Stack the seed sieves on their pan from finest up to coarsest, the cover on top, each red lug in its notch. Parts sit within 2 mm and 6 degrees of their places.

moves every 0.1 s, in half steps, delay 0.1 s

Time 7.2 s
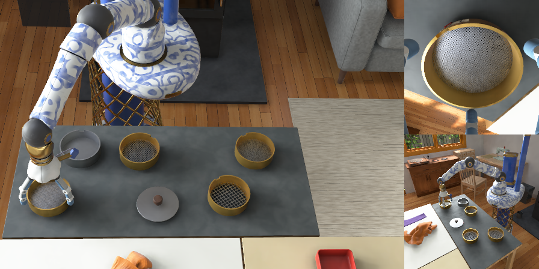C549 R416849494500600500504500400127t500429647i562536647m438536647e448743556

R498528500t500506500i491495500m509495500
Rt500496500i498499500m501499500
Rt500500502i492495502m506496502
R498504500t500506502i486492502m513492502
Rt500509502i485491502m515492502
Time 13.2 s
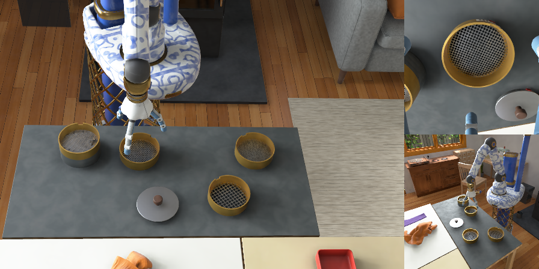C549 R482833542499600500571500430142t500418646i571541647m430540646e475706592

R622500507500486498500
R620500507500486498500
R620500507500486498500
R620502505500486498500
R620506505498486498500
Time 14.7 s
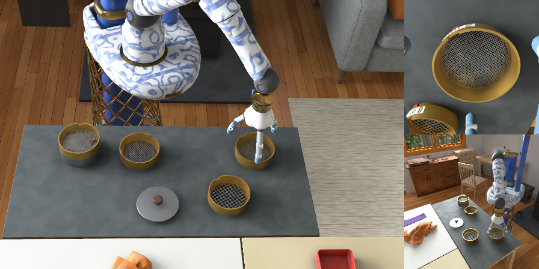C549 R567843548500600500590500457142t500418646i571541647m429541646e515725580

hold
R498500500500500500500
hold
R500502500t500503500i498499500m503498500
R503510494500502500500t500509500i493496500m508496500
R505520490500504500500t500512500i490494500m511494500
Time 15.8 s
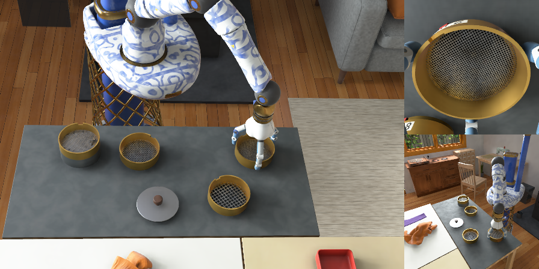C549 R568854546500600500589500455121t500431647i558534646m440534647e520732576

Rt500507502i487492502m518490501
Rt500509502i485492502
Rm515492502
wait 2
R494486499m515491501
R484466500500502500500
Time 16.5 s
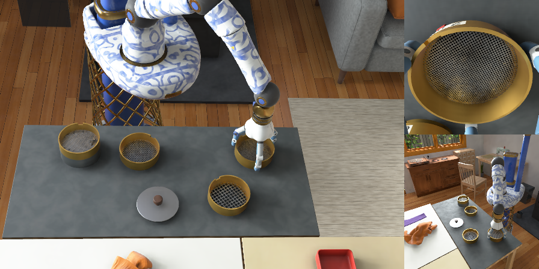C549 R568853546500600500589500455119t500430648i558533647m443533647e519732577

R462436500500504500500
R436414497500508500500
R408414496500510500500
R390424494500512502500
R382452493502514502500
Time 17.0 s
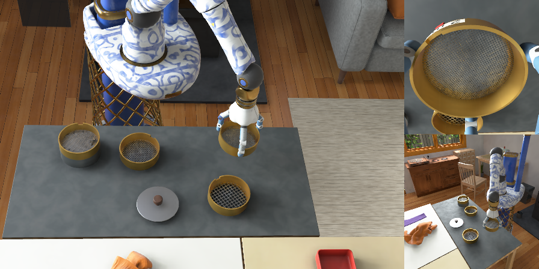C549 R551835545501600499586499449118t500430648i557533647m443532647e506718583

R382478495502514502500i487491501m514492501
R382492495502512502500
R380498495502512502500
R380500495500512500500
R382498495500514500500
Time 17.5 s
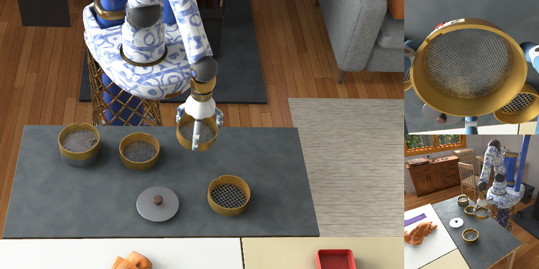C549 R515831543501600500578499438118t500429648i557533647m443532647e486708591

R384498496502514502500
R384498496502512502500
R382498495500512502500
R384498496500514502500
R384498496502514502500i488491501
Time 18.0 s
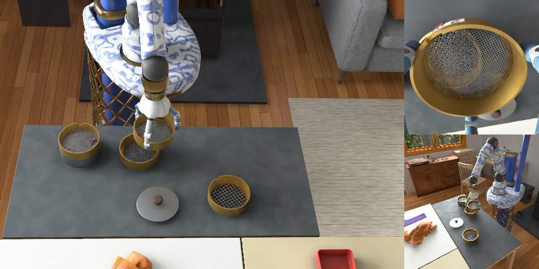C549 R482830542501600500570499428118t500429648i557533647m443532647e475705594

R384500494502512502500
R382500493500512502500
R382498495500514502500
R384498496500514502500i488491501m513491501
R388500494500512502500
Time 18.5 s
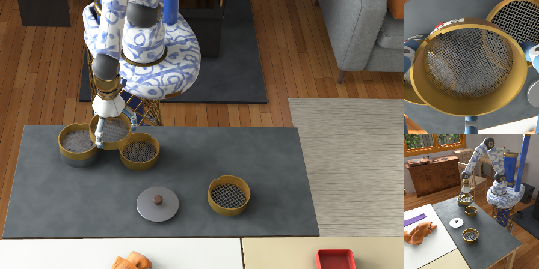C549 R450831540501600500560499420118t500429648i558532647m444532647e464707592

R402502495500510502500
R424506496500508502500
R454512497500506502500
R480514498
R494508499
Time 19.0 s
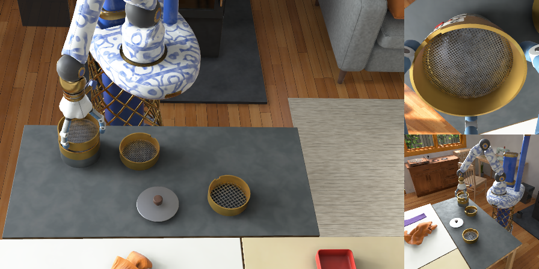C549 R432833539501600500555500416118t500429648i558532647m444532647e457710589

R500502500
hold
hold
R500494500t501510501i488490501m512491501
R500488500
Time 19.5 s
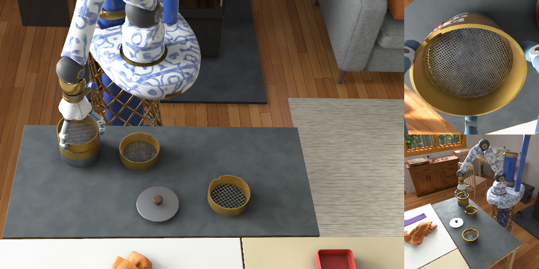C549 R432833539500600500555500416118t500429648i558532647m444532647e457710588

R500490500496500498500
R500494500494502495500t501511502m511491501
R500496500492502495500t501511502
R500498500492500495500t501511502
Rt501511502
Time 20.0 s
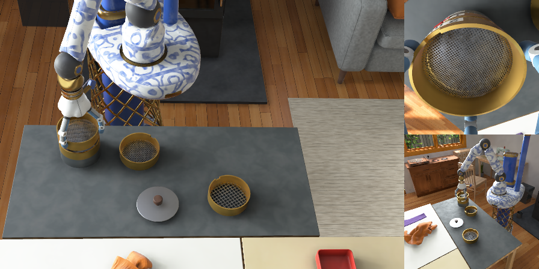C549 R432832539504600495554493416118t500428647i558531647m444531647e456709591

R500498500498500498500t501511502
Rt501511502
Rt501511502
R500500500t501511502m510492501
R500504498t501511502
R500506498t502511502
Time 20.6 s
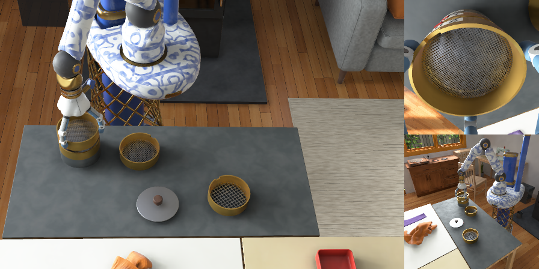C549 R432832539505600494554492416118t500428647i558531647m443531647e455709591

R500508498t502511502
R502508500t502511502
R500508500t502511502
R500506500t502511502
R500506500t502511502
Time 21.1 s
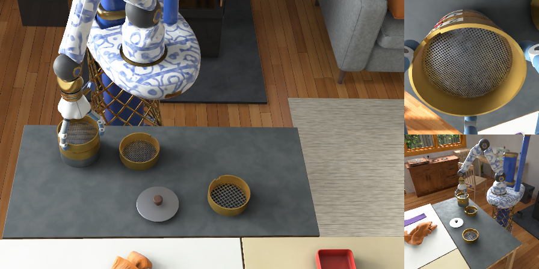C549 R432835538505600494554492416119t500428647i558531647m443531647e454710589

R500508500t502511502m509492501
R500508500t502511502
R500506500t502510502
R500498500t502510502
Rt502511502
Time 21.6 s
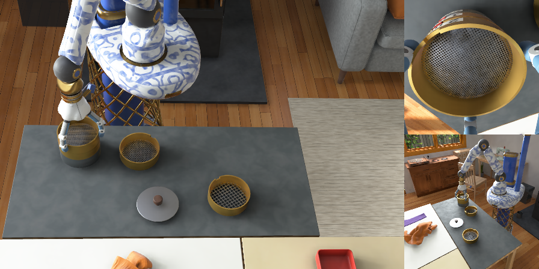C549 R432836538505600494554492416119t500428647i557531647m443530647e454711589

Rt502512502
Rt502511502
Rt502511502
Rt502511502m509493501
R502500500t501507502i493494501m505496501
R502500500500502500500t500501500i499499500m501499500
Rt500499500i501500500m499500500
Rt500499500i501501500m499501500
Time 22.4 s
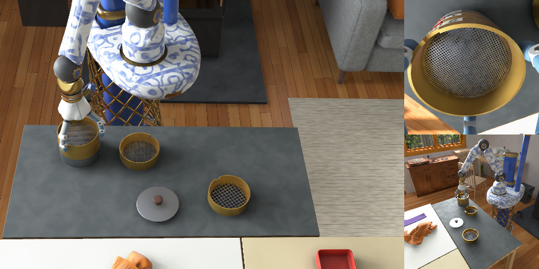C549 R432836538505600494553492416123t500425647i559532647m441531647e454711589

Rt500499500i502501500m498501500
Rt500498500i502501500m498502500
R500494500t500494500i507505500m493505500
R500480500t500493500i511508500m489508500
R502466500500502500500m491507500
R510454501500504500500i505504500
R526456501500508500500m499502500
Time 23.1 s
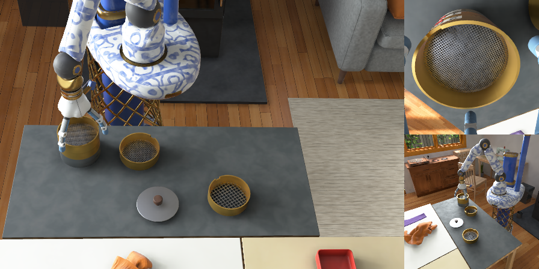C549 R432832538505600493553492415142t500417647i570539647m430539647e456709591

R554474502500518500500t500501500i500501500
R582492501502526500500
R604498501502532500500
R617502500502536500500
R619508501504538500500
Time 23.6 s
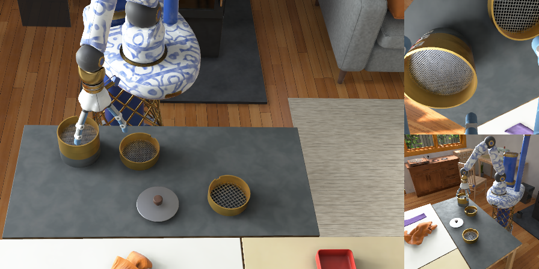C549 R453826539502600494532493406142t500418647i571541647m429541647e468704598

R612520502504540498500
R596538502504540498500
R570552500502538498500
R540560498502534498500
R516554500504528498500
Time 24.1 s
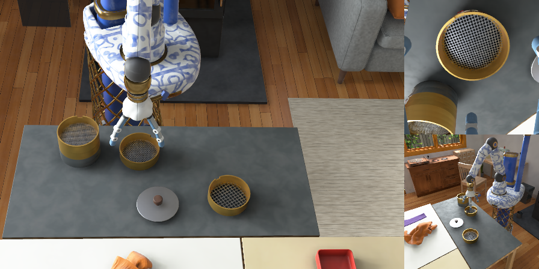C549 R478834540500600497499497400142t500418647i571541647m429541647e477706592

R504538498504520498500
R500522500502512498500
hold
R500502500
R500500500500500500500
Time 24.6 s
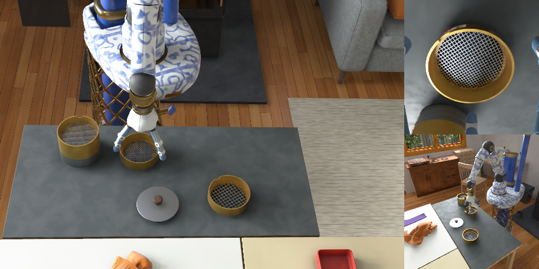C549 R480843540500600500482500402142t500418647i571541647m429541647e479711583

hold
R498502500t500505500i496498500m504498500
R492512499t500510500i491495500m509495500
R488524499t500512500i491495500m509495500
R490540499t500510500i491495499m509495499
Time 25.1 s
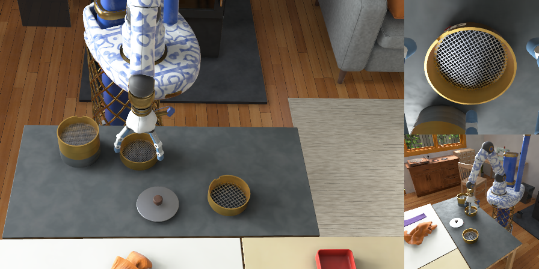C549 R478846539500600500482500402129t500428647i563536647m437536647e478712581

R492546499t500507500i491495499m509495499
R496536500t500505500i492495500m498501500
R498522500t500497501i497498501m502499501
Rt500502502i491495502m509495502
R500502500t500507502i486492502m517490502
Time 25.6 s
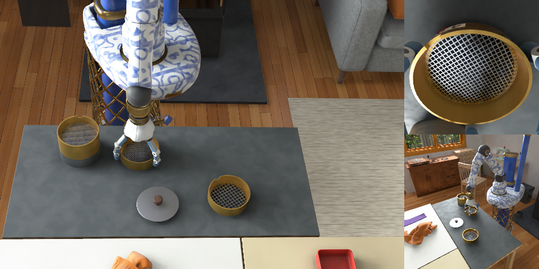C549 R477854539500600500482500402120t500431648i557533647m440534647e478717574

Ri486492502
hold
hold
R500486500
R500468500500496500500
R500440500500488500500
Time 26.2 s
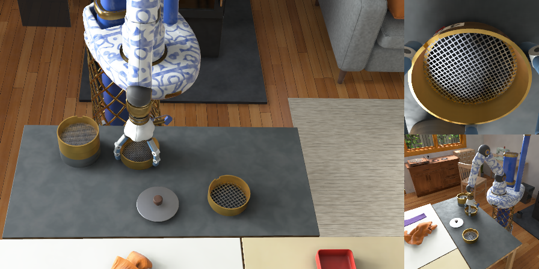C549 R477852539500600500483500401118t500431648i557532647m441533647e478715577

R498414502502482500500
R490398501500474500500
R478398500500468502500
R452416501502464502500
R426442500502464500500
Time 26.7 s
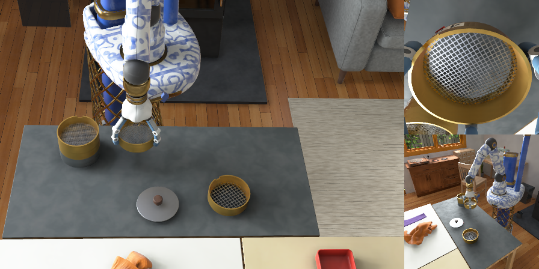C549 R474828539500600499507499400118t500431648i557532647m441533647e474704597

R405470500502464500500
R393488501502464500500
R389496500500466502500
R391500500500466502500
R409504500502470502500
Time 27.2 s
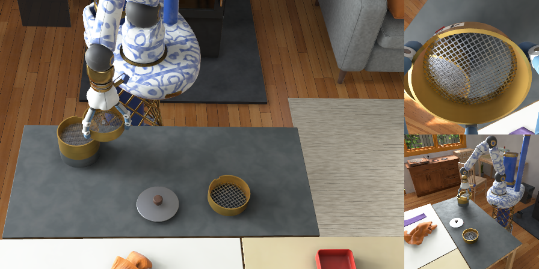C549 R446822539501600500540500408118t500431648i557532647m441533647e465705597

R428508500500478502500
R456512501500486502500
R482514502
R494510497
R498502500500500500500
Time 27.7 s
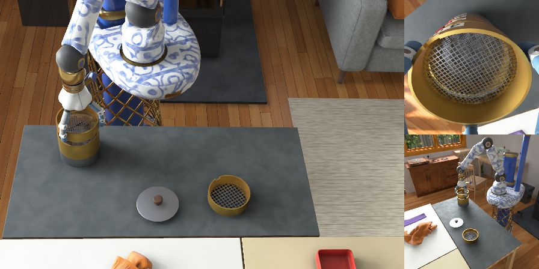C549 R432825539500600500553500415118t500431648i557532647m441533647e460707593

hold
R502498500
hold
hold
R500502500
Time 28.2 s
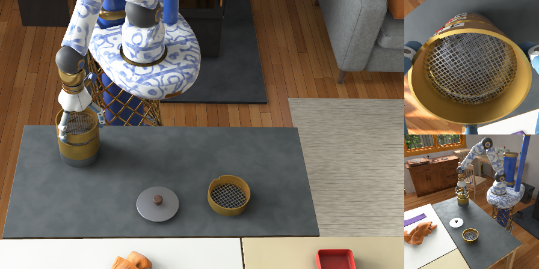C549 R432825539500600500554500416118t500431648i557532647m441533647e460707593

R498506500498500498500
R498508500
R500508502
R500508500
R500508500
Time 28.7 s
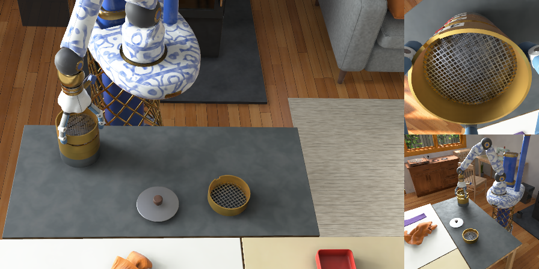C549 R432827539501600499554499416118t500431648i557532647m441533647e459708592

R500508500
R500508500
R500510500
R500510500
hold
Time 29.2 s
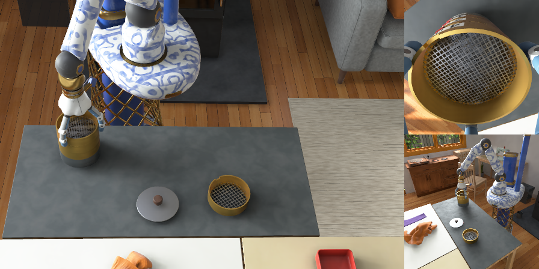C549 R432830539501600499553499416119t500431648i557532647m441533647e458709590

R500498500
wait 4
Ri486494501
Rt500504501i493497501m508495501
R502500502t500501500i499500500m501500500
Rt500499500i501500500m499500500
R500500500t500498500i501500500m499501500
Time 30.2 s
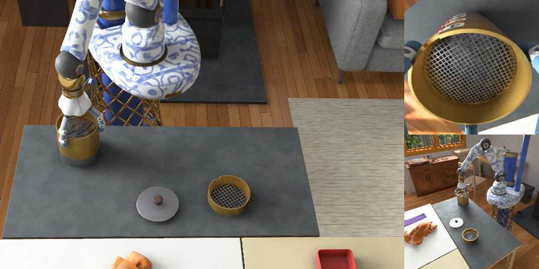C549 R432830539501600499553499415121t500430648i558533647m440534647e458709590

Rt500498500i502501500m499501500
R500500500500498500500t500498500i502501500m498501500
R500492500t500493499i508505500m494504500
R500478500t500490500i511507500m491506500
R504462498
R512446497t500497500
